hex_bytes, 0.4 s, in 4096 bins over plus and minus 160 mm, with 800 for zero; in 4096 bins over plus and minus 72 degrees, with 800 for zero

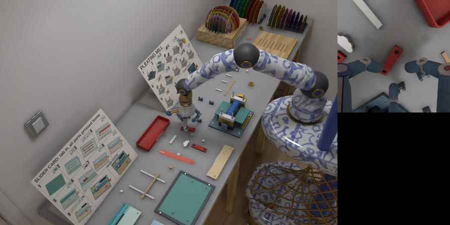R -20 1251 1072, 1 100 0, 19 0 98, 44, tips 0 -30 133, 26 15 132, -26 15 132. Base. Camera 1290, -7 73 68, 100 9 0

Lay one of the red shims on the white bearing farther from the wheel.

7F27D794C800803811B07800800800800800800800800800800800800
